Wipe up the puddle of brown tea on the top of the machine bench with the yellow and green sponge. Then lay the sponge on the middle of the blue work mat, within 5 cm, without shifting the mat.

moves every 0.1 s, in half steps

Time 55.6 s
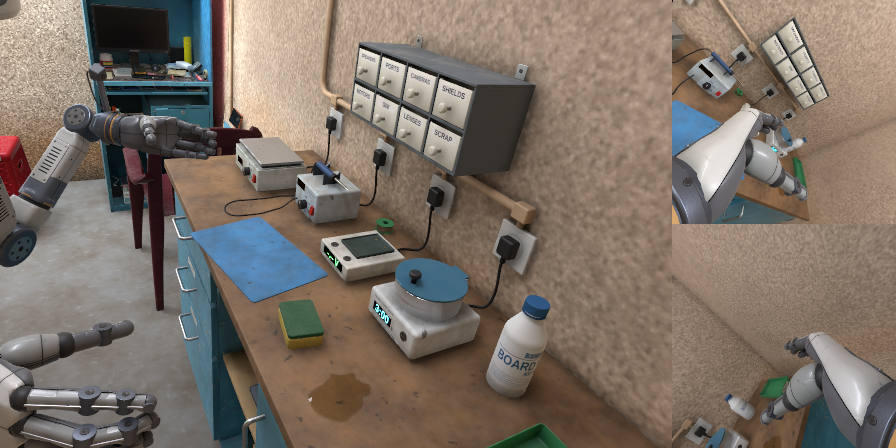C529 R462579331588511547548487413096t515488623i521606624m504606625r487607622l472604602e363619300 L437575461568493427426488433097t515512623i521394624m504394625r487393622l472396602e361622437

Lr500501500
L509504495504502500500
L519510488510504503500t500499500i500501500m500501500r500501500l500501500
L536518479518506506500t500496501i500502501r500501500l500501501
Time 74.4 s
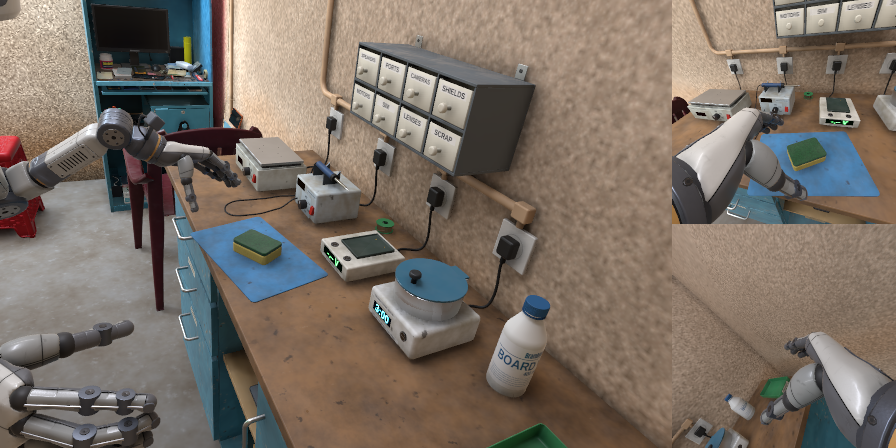C529 R462579331588511547548487413096t515488623i521606624m504606625r487607622l472604602e362619300 L448608475555582482446517418097t515512623i522394624m504394625r487393621l472396602e351609455

done
